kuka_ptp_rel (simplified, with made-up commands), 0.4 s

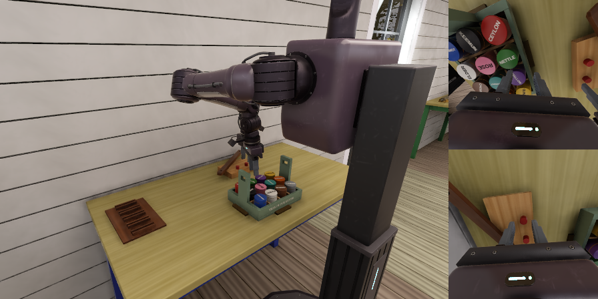R joints 87 19 -117 75 -62 4 57, 525 -112 70, 0 0 -100, -100 -1 0, 36. L joints 84 16 -108 104 -67 -7 63, 356 -5 101, -6 -9 -99, 92 -40 -2, 44. Torso joints 829. Base. Camera -340 669 575, 75 -55 -37, -60 -80 0

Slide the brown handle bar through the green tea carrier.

R: PTP_REL {A1 -0.04, A2 -0.01, A3 -0.02, A4 -0.06, A5 0.04, A6 0.00, A7 -0.04}
L: PTP_REL {A1 0.01, A2 4.18, A3 0.25, A4 -3.17, A5 -0.80, A6 -0.27, A7 9.78}
